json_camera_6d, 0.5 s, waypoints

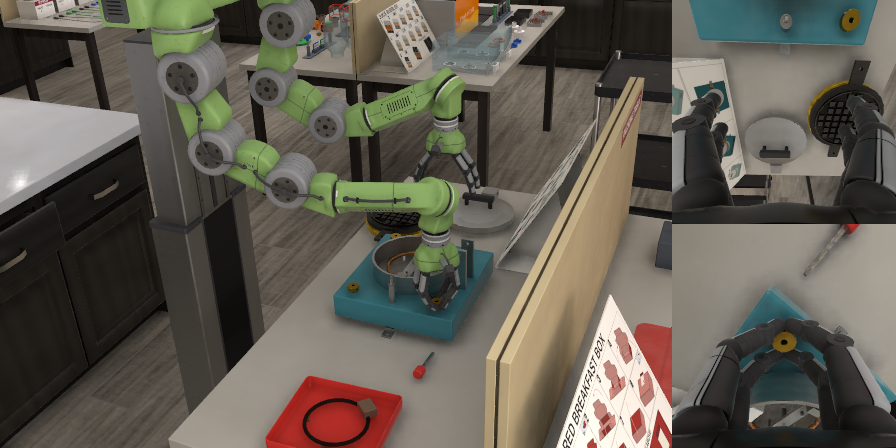R 221 168 1755, 7 88 47, -97 18 -19, 0, tips 19 -6 147, 18 8 147, -18 7 147, -18 -8 147. L 279 -103 2022, 7 88 48, -89 -16 42, 126, tips 18 74 146, 18 -74 147, -18 -74 146, -18 74 146. Base. Camera 1092, -7 -88 -48
{"right": {"position": [0.221, 0.168, 1.755], "rotation": [0.250, 0.444, -0.861, -0.966, 0.178, -0.189], "gripper": 0.000, "thumb": [0.019, -0.006, 0.147], "index": [0.018, 0.008, 0.147], "middle": [-0.018, 0.007, 0.147], "ring": [-0.018, -0.008, 0.147]}, "left": {"position": [0.279, -0.103, 2.022], "rotation": [-0.443, 0.457, -0.772, -0.894, -0.156, 0.421], "gripper": 0.126, "thumb": [0.018, 0.074, 0.146], "index": [0.018, -0.074, 0.147], "middle": [-0.018, -0.074, 0.146], "ring": [-0.018, 0.074, 0.146]}, "base": [0.000, 0.000, 0.000]}

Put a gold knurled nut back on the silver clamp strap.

{"right": {"position": [0.208, 0.106, 1.766], "rotation": [0.644, 0.320, -0.694, -0.761, 0.356, -0.542], "gripper": 0.000, "thumb": [0.019, 0.012, 0.138], "index": [0.018, -0.017, 0.134], "middle": [-0.018, -0.016, 0.133], "ring": [-0.018, 0.015, 0.134]}, "left": {"position": [0.279, -0.103, 2.022], "rotation": [-0.443, 0.457, -0.772, -0.894, -0.156, 0.421], "gripper": 0.126, "thumb": [0.018, 0.074, 0.146], "index": [0.018, -0.074, 0.146], "middle": [-0.018, -0.074, 0.146], "ring": [-0.018, 0.074, 0.146]}, "base": [0.000, 0.000, 0.000]}
